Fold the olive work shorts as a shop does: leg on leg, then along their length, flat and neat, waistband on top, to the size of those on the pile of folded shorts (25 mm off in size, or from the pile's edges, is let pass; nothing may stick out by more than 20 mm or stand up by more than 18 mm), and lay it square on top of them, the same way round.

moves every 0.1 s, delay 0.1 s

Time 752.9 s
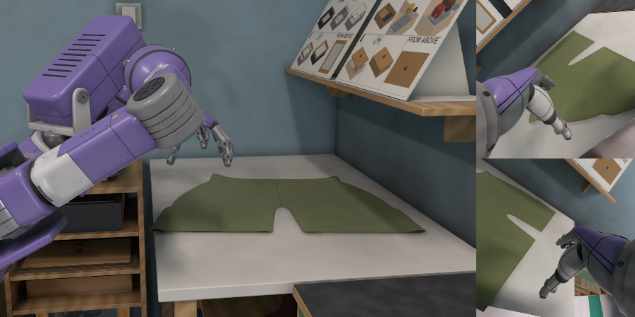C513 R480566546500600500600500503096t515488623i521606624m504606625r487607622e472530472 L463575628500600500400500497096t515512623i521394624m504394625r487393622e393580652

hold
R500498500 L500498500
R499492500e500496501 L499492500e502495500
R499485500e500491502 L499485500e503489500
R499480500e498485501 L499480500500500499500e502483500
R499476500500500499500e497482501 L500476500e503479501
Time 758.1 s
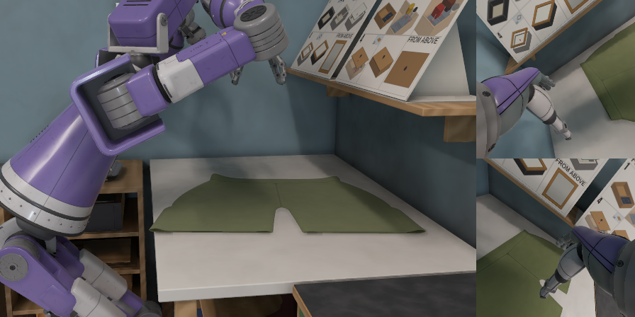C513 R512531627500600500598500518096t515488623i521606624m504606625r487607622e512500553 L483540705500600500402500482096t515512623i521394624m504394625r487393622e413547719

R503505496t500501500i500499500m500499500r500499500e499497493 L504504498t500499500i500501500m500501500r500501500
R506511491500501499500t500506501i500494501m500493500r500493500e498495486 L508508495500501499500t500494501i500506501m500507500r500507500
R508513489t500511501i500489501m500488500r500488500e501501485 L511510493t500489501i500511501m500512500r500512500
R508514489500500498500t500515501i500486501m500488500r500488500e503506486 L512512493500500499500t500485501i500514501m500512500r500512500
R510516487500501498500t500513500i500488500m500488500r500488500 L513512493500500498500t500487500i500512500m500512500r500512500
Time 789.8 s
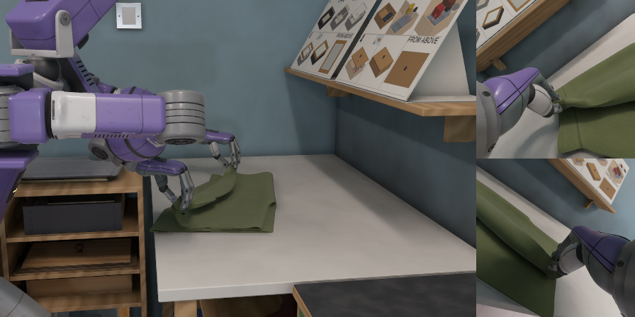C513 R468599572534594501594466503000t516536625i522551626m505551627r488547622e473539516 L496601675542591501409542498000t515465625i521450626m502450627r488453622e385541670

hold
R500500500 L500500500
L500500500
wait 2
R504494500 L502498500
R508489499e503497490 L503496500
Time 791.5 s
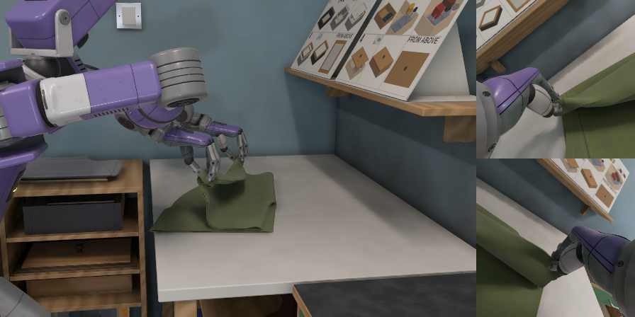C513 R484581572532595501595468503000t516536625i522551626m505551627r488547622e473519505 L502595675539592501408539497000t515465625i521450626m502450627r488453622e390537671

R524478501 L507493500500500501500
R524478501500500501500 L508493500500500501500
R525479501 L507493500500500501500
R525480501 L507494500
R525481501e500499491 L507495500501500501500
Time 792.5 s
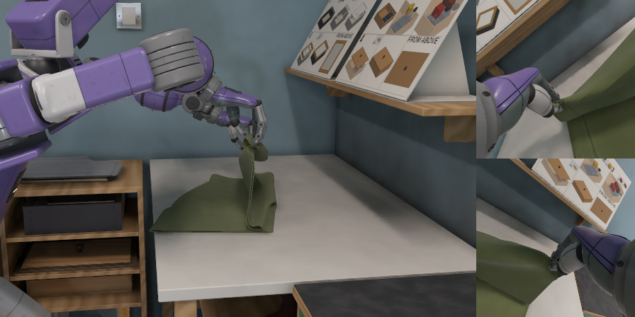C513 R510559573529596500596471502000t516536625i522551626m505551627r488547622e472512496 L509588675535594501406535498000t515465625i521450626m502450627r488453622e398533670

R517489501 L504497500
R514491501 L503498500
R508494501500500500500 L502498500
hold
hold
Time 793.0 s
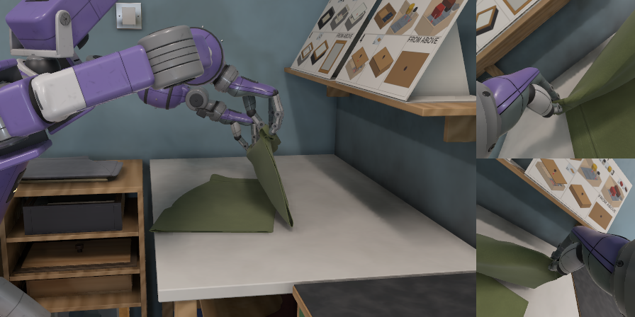C513 R518554573529596500596471502000t516536625i522551626m505551627r488547622e471511497 L511587675534594501406534498000t515465625i521450626m502450627r488453622e400532670

hold
hold
hold
hold
hold
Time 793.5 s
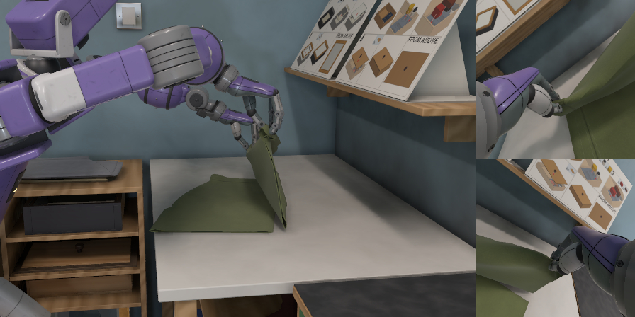C513 R518554573529596500596471503000t516536625i522551626m505551627r488547622e471511497 L511586675534594501406534498000t515465625i521450626m502450627r488453622e400532670

hold
hold
hold
hold
hold
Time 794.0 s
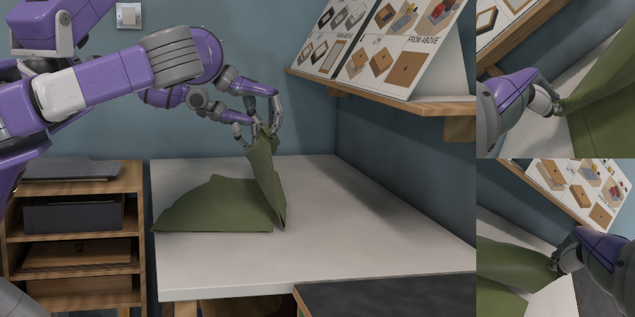C513 R518554573529596500596471503000t516536625i522551626m505551627r488547622e471511497 L511586675534594501406534498000t515465625i521450626m502450627r488453622e400532670

hold
hold
hold
hold
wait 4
R496503499 L499501500
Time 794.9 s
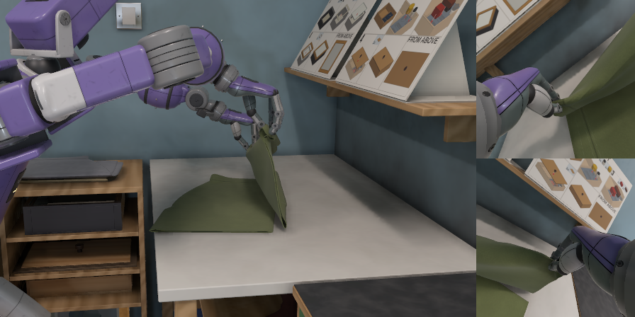C513 R518554573529596500596471503000t516536625i522551626m505551627r488547622e471511497 L511586675534594501406534498000t515465625i521450626m502450627r488453622e400532670

R492507499 L497502501
R490510499 L496503501
R488511499 L495504500
R487512499 L495504500500500499500
R486513499 L495504500
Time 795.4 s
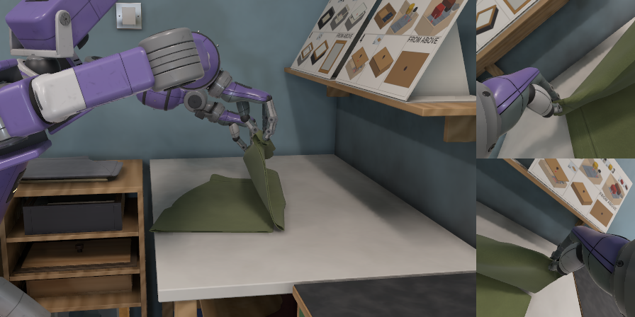C513 R514558573530596500596470503000t516536625i522551626m505551627r488547622e472512496 L509588675534594501406534498000t515465625i521450626m502450627r488453622e399532670

R485514499 L495505500
R484515499500500500500 L494505500500500499500
R484516499 L494505500
R483516498 L494505501
R482517498500500500500 L494506501500500499500
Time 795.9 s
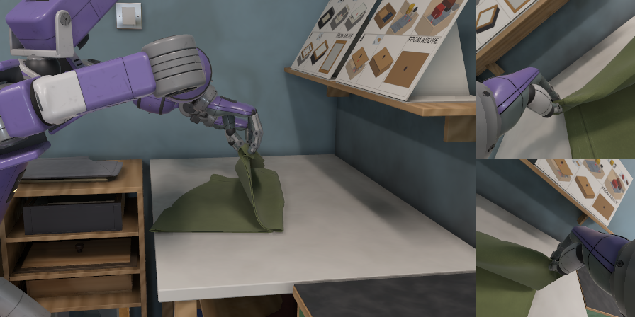C513 R506566573530595501595470502000t516536625i522551626m505551627r488547622e473515497 L506590675536593501407536498000t514465625i521450626m502450627r488453622e395535670

R482518499500500499500 L494506500
R481519500 L493506500
R481519499 L494506500500500499500
R482518498 L494507500
R482519499500500499500 L493507500500500499500
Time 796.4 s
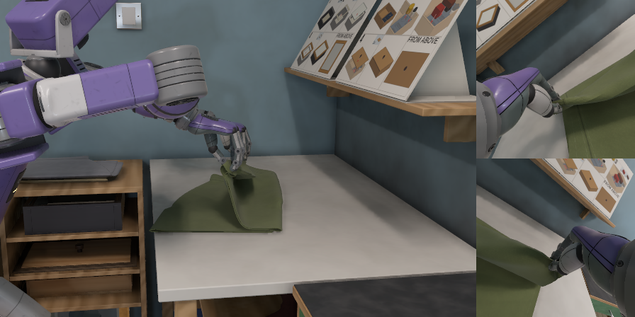C513 R495576572531595501595469502000t516536625i522551626m505551627r488547622e474519499 L503594675538593501407538498000t514465625i521450626m502450627r488453622e392537671

R482519499 L494506500
R482519499 L494506500500500499500
R482519499 L494506500500500499500
R482519499500500499500 L495506501500500499500
R483518500 L495506501500500498500
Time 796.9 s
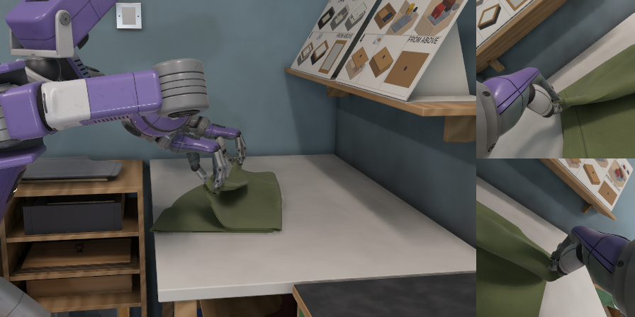C513 R485586571532595501595468502000t516536625i522551626m505551627r488547622e474525504 L500597675539592501408539498000t514465625i521450626m502450627r488453622e389539671

R484517499e498508514 L495506500
R485516499e498506513 L495506500
R486516499499500499500e499509512 L496505500500500499500
R487515500e500517508 L496505500
R488514499e500525503 L496504500500500499500
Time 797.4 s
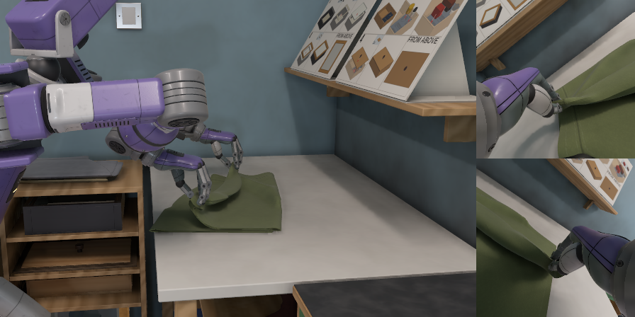C513 R477596571533594501594467502000t516536625i522551626m505551627r488547622e474530511 L497600675541591501409541498000t514464625i521450626m502449627r488453622e387540670

R489512499e500524501 L497504500
R491510499e499518502 L497504500
R495505500e499509502 Lm503517490
hold
hold
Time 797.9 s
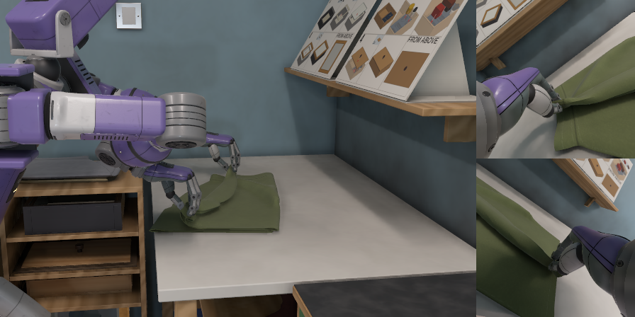C513 R472601571534594501594466503000t516536625i522551626m505551627r488547622e474540513 L496602675542591501409542498000t514464625i521450626m503449627r488453622e385541670

R500500500
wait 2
R499501499
R497501499e501508496 L500501500
R496501499500500501500 L499501500500500501500
R497501498500500502500 L499500500500500502500
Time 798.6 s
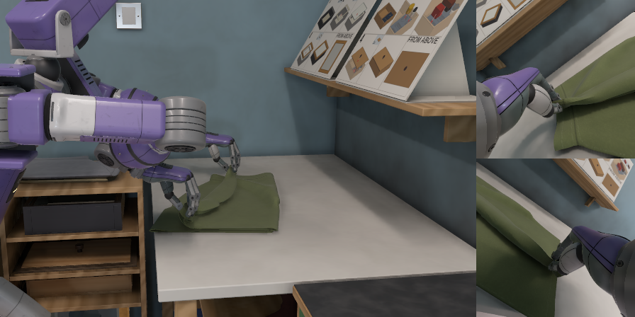C513 R471602571533594501594467503000t516536625i522551626m505551627r488547622e474542512 L496603675542591501409542498000t515465625i521450626m504449627r488453622e385541670

R497502498500500502500 L499500500500500503500
R496502498500500502500
R497501499500500502500 L499501500500500502500
R497501499e500495502
R498501499500500501500
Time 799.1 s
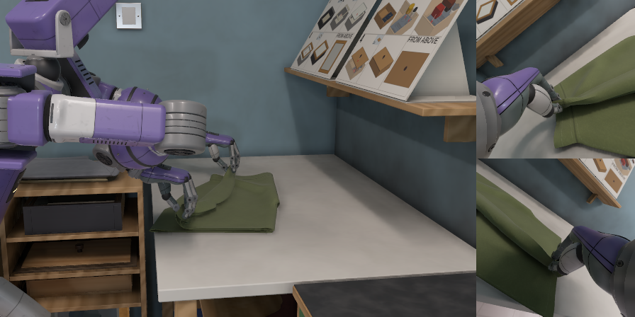C513 R469603570530595501595470502000t516536625i522551626m505551627r488547622e474543511 L495603675538593501407538498000t515465625i521450626m504449627r488453622e386541670

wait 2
Rt505544474
Rt503532484i498483492m500494495r499508501 Lt504467484i498516492m501507494r499492501
Rt500502497i500510500m499512499r499521502 Lt501497498i500489501m500485499r499479502
Rt499476500i500530500m499531499r498535500 Lt500523500i500470500m500469498r499465500
Rt500468500i501530500r500527499 Lt501531500i500470500m500473499r500473500
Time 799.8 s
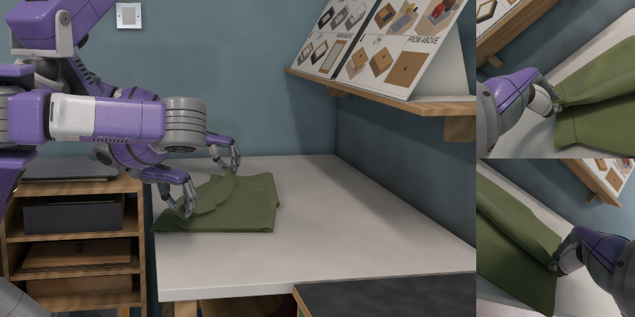C513 R469603570529596501596471502001t515538624i520553626m504554626r487556623e474542512 L495603675538593501407538498002t514463624i521447626m504445627r487445623e386541670

Rt499470500i500527498m500519499r502514498 Lt500530500i500474498m500482499r501486498
Rt500487499i500511499m500509499r502507499 Lt500513499i500488498m500491499r501492499
Rt500498500 Lt500502500i500496500r501495499
hold
hold
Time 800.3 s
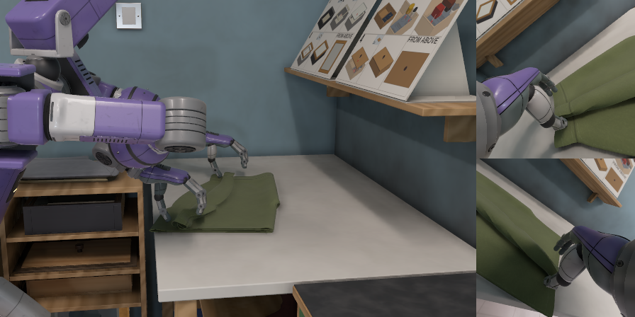C513 R469603570529596501596471503064t515507624i521586625m504585625r488585622e474542511 L495603675538593501407538498064t515493624i521414625m504415625r487415622e386541670

Li500501500
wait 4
R499500500500500501500 L499500500500500501500
R498500500 L498499500500500502500
R497500500500500502500 L498499499500500503500
R496500500500500502500 L497500500500500503500
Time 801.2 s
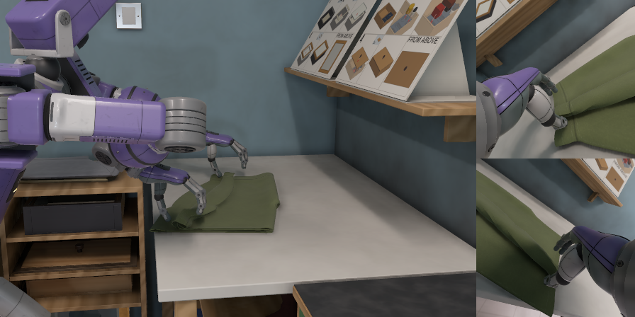C513 R468603570528596501596472503063t515508624i521586625m504586625r488585622e474542511 L495603675536593501407536498062t515492624i521415626m504414625r488414622e385541670

R496501499500500502500 L497500500500500503500
R497500500500500502500 L497499500500500503500
R497500500500500502500 L497499500500500503500
R497500500500500502500 L496499500500500503500
R496500500500500502500 L496499499500500502500
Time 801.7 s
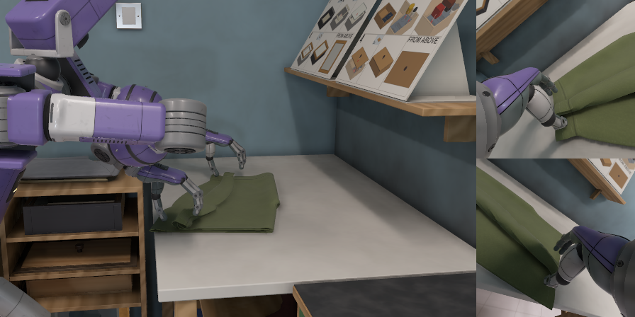C513 R466603570524597501597476503063t515508624i521586625m504586625r488585622e474543511 L493603675530595501405530498062t515492624i521415626m504414625r488414622e385541670

R496500500500500502500 L496499499500500502500
R496500500 L496499500500500503500
R496500499500500502500 L496500500500500503500
R496500500 L495500500500500503500
R496500500500500502500 L495499500500500503500
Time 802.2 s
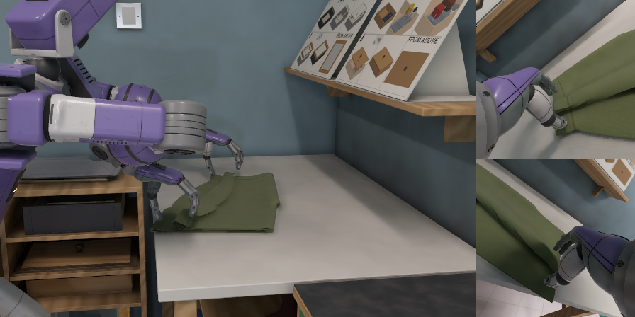C513 R464603569521598501598479503063t515508624i521586625m504586625r488585622e474543511 L490602675526597501403526498062t515492624i521415626m504414625r488414622e383542670

R495500500499500502500 L495499500500500503500
R495500500499500502500 L495499500500500503500
R495500500500500502500 L496499500499500502500
R495500500500500503500 L495499500499500502500
R495500500500500503500 L495499500500500503500
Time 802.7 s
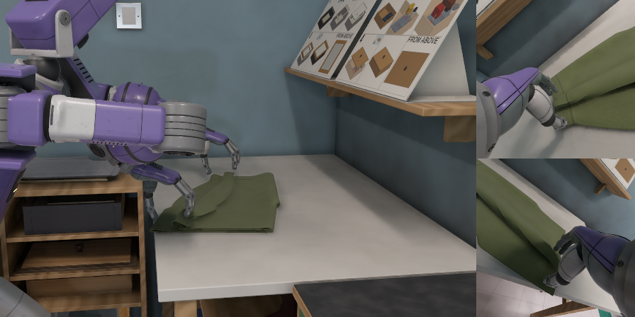C513 R461603569517599500598483503063t515508624i521586625m504586625r488585622e474544512 L487602675521598500402521497062t515492624i521415626m504414625r488414622e382543670

R495499500500500503500e500494502 L495499499500500503500
R495499500500500503500 L494500499500500502500
R495499499500500503500 L493499500500500502500
R495499499500500503500 L493499500500500503500e496498500
R495499500500500502500 L494499500500500503500
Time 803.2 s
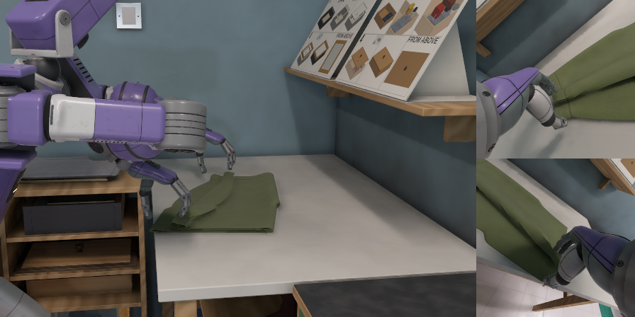C513 R458603569511599501599489503063t515508624i521586625m504586625r488585622e474543512 L484601675516599501401516497062t515492624i521415626m504414625r488414622e379544669

R494499500500500502500 L493500500500500503500
R494498500500500503500 L493499500500500502500
R494498500500500503500 L492499500500500502500
R494499500500500503500 L493499500500500502500
L496499500
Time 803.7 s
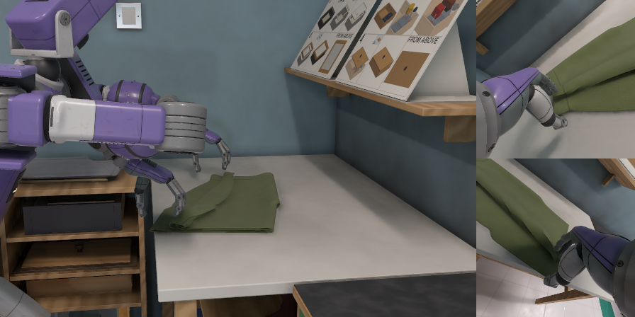C513 R455602569506600501600493503063t515508624i521586625m504586625r488585622e474544512 L479601674512599501401512497062t515492624i521415626m504414625r488414622e377544669

R499500500 L499500499500500501500
hold
L500500500
hold
R503497502500501502500 L503498497500501501500
R507494504500502503500e501489498 L507496493500503503500
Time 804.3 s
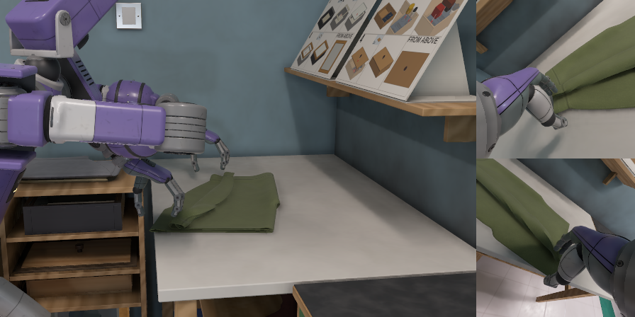C513 R454602569505600501600495503063t515508624i521586625m504586625r488585622e474544512 L479601674510599501401510497062t515492624i521415626m504414625r488414622e376544669

R511493505500503504500e502481497 L510495491500504505500
R513493506500504505500e502477497 L511495489500504506500
R514493508500504506500e500479499 L512495487500505506500
R515494509500504506500e500487498 L512496486501505506500
R517495511501505506500 L513497485501506507500
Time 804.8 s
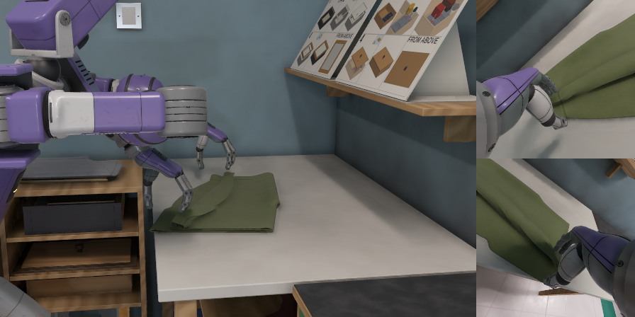C513 R459598572497600500600503497063t515508624i521586625m504586625r488585622e474535510 L483598669502600500400502504062t515492624i521415626m504414625r488414622e385540670

R518497511501505506500 L513498484500506507500
R520498513500504507500 L513499482500506507500
R521500515501504507500 L513501480501505508500
R522503517501504506500 L513503478501505508500
R524506518501504505500e498511509 L514504476501505508500
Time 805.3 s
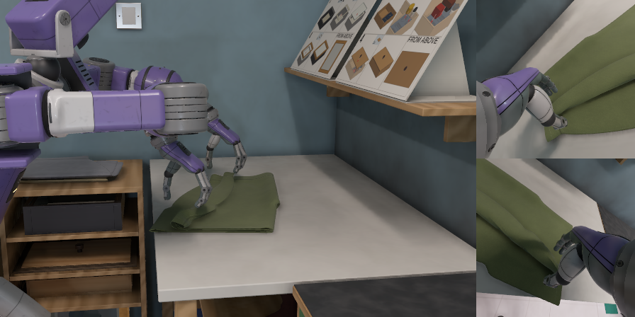C513 R469597579484599502598516488063t515508624i521586625m504586625r488585622e474535510 L490598660488599502402488515062t515492624i521415626m504414625r488414622e400532670

R522508517501503505500e498514508 L511506480502504507500
R517509514501503505500e498512507 L508508484502504506500
R509509509501502503500e498512506 L504509491501503505500
R502508504501501501500e499512502 L500508497
R497508502e499512500 L497508500
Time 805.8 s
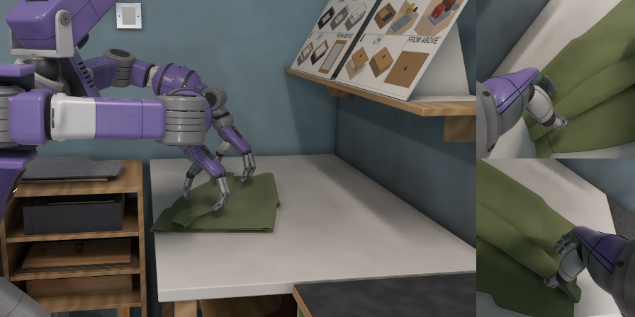C513 R479601587475597504595525483063t515508624i521586625m504586625r488585622e473541515 L494601650475597506406475522062t515492624i521415626m504414625r488414622e414527666

R495508501e499511499 L495508501
R494505501e499507500 L495504502500500500500
R493502501e499504501 L494502502
R491500501 L492500502
R490500501 L490500502
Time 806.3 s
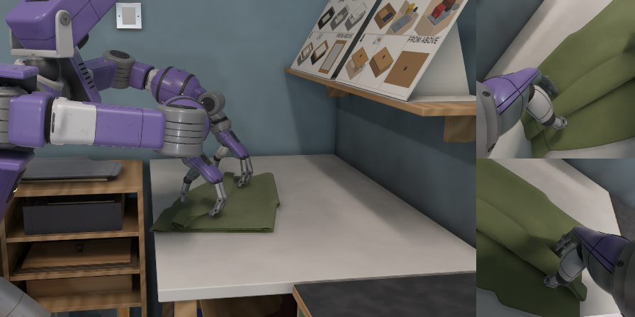C513 R476604588475597505595525483063t515508624i521586625m504586625r488585622e473545515 L492604651475597506406474522062t515492624i521415626m504414625r488414622e412528667

R490500502 L489500502
R489500502 L489500503
R489500502 L489500503
R488500502 L488500503
R488500502500500501500 L488499503
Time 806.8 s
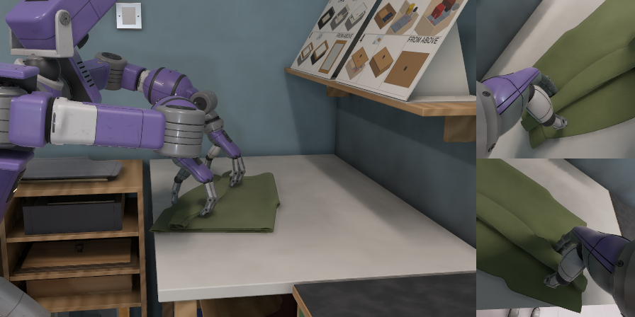C513 R470604589475597505595525482063t515508624i521586625m504586625r488585622e472546517 L486604652475597506406474522063t515492624i521415626m504414625r488414622e406530669

R488500502 L488499503
R489500502 L489500502
R490500502 L490500502
R492500501 L492500502
R493500501 L493500502
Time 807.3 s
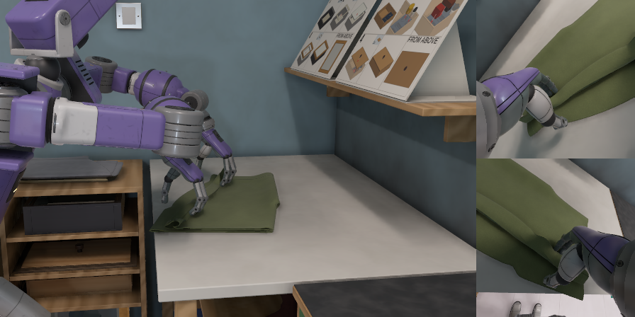C513 R464604590474597505595526482063t515508624i521586625m504586625r488585622e471547519 L480604653475597506406474522063t515492624i521415626m504414625r488414622e399532670

R495500501 L496500501
hold
hold
hold
hold
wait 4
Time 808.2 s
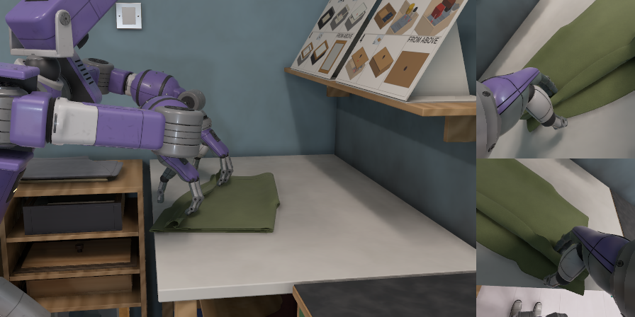C513 R462604590474597505595526483063t515508624i521586625m504586625r488585622e471547520 L478604654475597506406474522063t515492624i521415626m504414625r488414622e397533670

R498500500 L497500501
R495500501 L495500501
R492500502 L493500501
R491500501 L493500501
R490500501 L492500502
R489500502 L491500502
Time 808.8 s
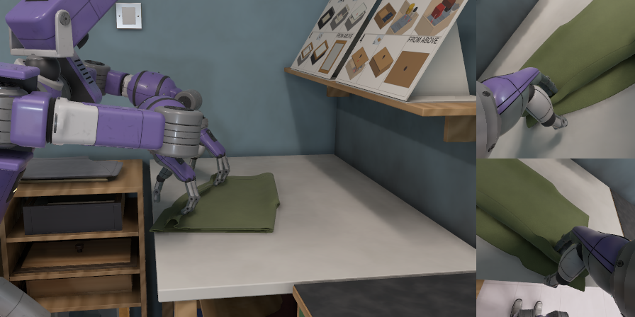C513 R459604591474597505595526482063t515508624i521586625m504586625r488585622e470547521 L475604655475597506406474522063t515492624i521415626m504414625r488414622e394535670

R488499503 L490499502
R488499502 L489500502
R488500502 L489500503
R487500502 L488499503
R487499502 L488499503e486511498
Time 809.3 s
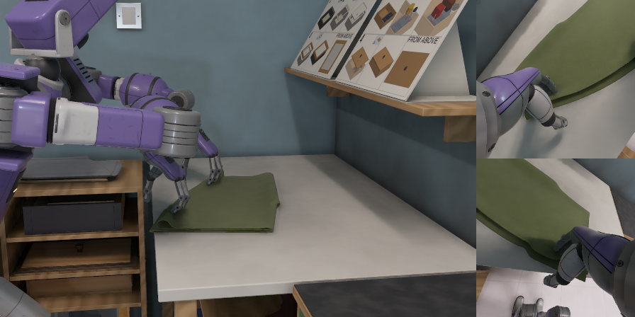C513 R453604592474597505595526482063t515508624i521586625m504586625r488585622e469548524 L470604656475597506406474522063t515492624i521415626m504414625r488414622e387539670

R488499502 L488499503e487513498
R488499503 L488499502
R488499503 L488499502
R488498502 L488498503
R488498502 L489498503
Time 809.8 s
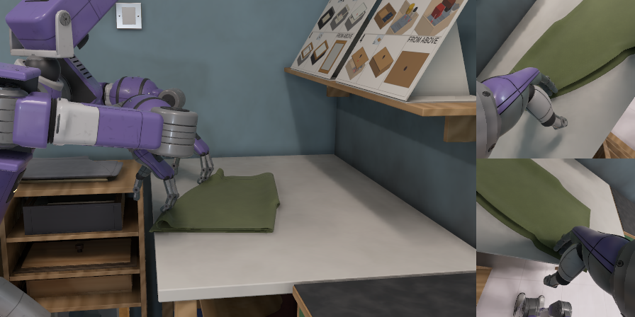C513 R446603593474597505595526482063t515508624i521586625m504586625r488586622e468548528 L463603657475597506406474522063t515492624i521415626m504414625r488414622e379545669

R490498502 L490498503
R491498502 L491498502
R492498502 L491498501
R494499501 L493498502
R497499501 L496499501
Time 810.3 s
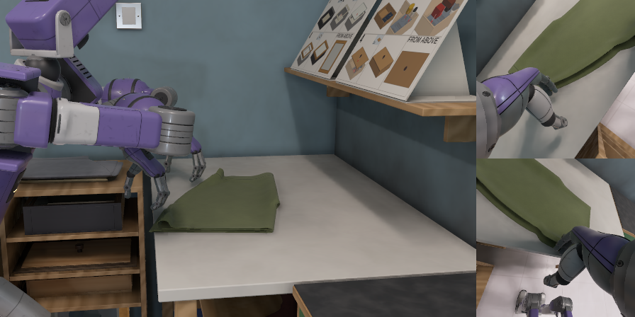C513 R441602594474597505595526482063t515508624i521586625m504586625r488586622e466548532 L458602659475597506406475522063t515492624i521415626m504414625r488414622e374549668

R499500500 L499500500
R500500500
hold
R500500499 L501500501
R503498496500499500500 L504496504500499500500
R505496492500498500500 L507492507500498500500
